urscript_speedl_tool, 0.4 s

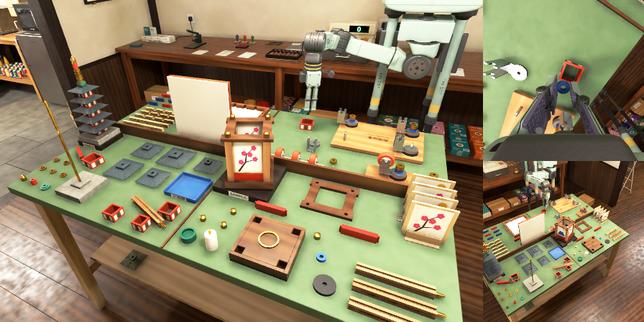R 253 526 1168, -1 100 0, 0 0 100, 22. Base. Camera 642, -3 56 83, 100 5 0

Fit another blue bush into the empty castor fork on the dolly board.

speedl(in_tool([-0.185, -0.139, -0.016, -0.01, 0.00, -0.02]), a=5)
rq_move(225)
set_base([0.000, 0.000, 0.000])
